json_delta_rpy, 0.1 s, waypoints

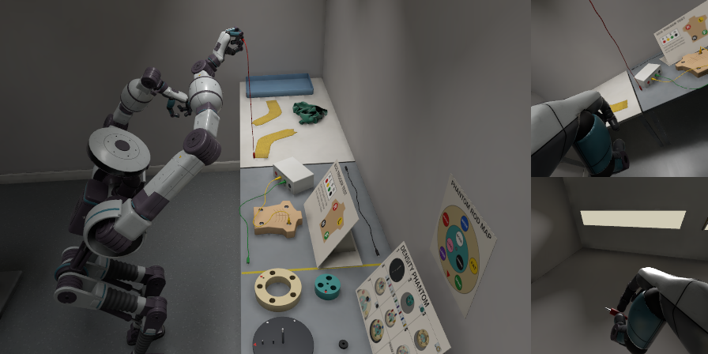R 766 403 730, 94 33 -9, 10 -1 99, 0, tips 26 43 134, 28 68 136, 9 56 79. L 429 496 334, 0 0 -100, -100 -1 0, 9, tips 24 -37 133, 26 -79 135, 8 -54 93. Base. Camera 418 -1527 1357, 17 79 -59, 97 -24 -3

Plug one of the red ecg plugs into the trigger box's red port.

{"right": {"position": {"x": -3.9, "y": -0.7, "z": -31.3}, "thumb": {"thumb_x": 0.5, "thumb_y": 6.9, "thumb_z": -2.8}, "index": {"index_x": 1.3, "index_y": -8.0, "index_z": -5.1}, "middle": {"middle_x": 0.0, "middle_y": 0.0, "middle_z": -0.4}}, "left": {"position": {"x": -0.8, "y": -0.4, "z": 0.4}}, "base": {"forward": -0.1, "left": -0.1, "turn_left": 0.0}}
